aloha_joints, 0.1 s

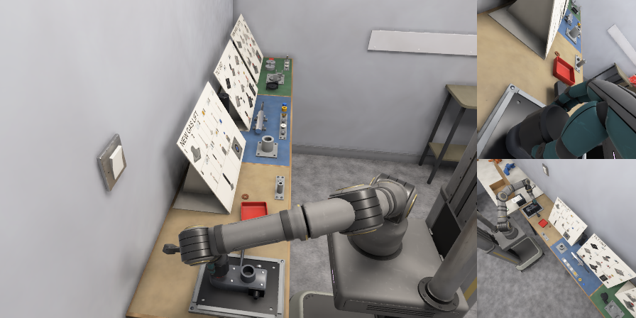R joints -60 57 -52 66 10 94 121, 480 160 97, 0 -1 -100, -28 -96 1, 47, tips 11 7 104, 20 65 105, 5 67 105. Torso joints 451. Base. Camera 371 668 807, 9 -79 -61, -99 -12 1
[-1.039, 0.990, -0.912, 1.159, 0.175, 1.640, 2.107, 0.58, 0.011, 0.007, 0.104, 0.020, 0.065, 0.105, 0.005, 0.067, 0.105, 0.451, 0.000, 0.000, 0.000]

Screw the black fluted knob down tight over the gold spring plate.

[-0.943, 1.053, -0.899, 1.023, 0.269, 1.798, 2.259, 0.40, 0.012, 0.029, 0.102, 0.019, 0.055, 0.104, 0.005, 0.056, 0.103, 0.451, 0.000, 0.000, 0.000]
